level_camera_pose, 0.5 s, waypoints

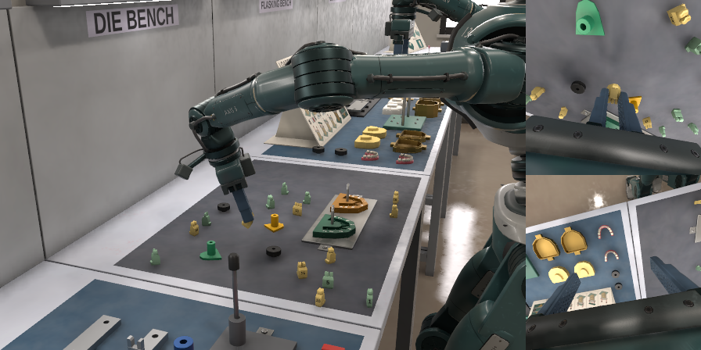R 370 215 1525, 0 100 0, -36 0 -93, 110. L -36 432 1018, 31 95 5, -12 -2 99, 17. Base. Camera 1355, 0 33 95, 100 1 0
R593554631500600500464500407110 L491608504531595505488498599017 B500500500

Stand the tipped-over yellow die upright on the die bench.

L493612501560568543443499582000
